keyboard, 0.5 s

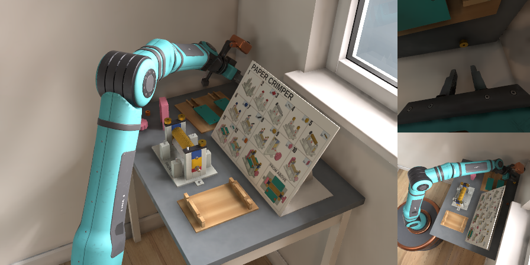R 160 811 1446, 66 62 42, -54 0 84, 33. Camera 903, 0 60 80, 100 0 0

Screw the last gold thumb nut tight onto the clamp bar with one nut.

> d3 f26 w9
